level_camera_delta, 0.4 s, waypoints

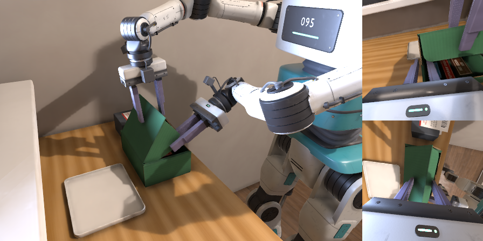R -94 348 718, 10 99 5, 87 -12 48, 60. L -26 402 634, -77 50 -39, -45 2 89, 26. Base. Camera 524, 0 46 89, 100 0 0

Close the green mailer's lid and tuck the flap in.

R498501500500500501496 L500500500500500500505 B500500500
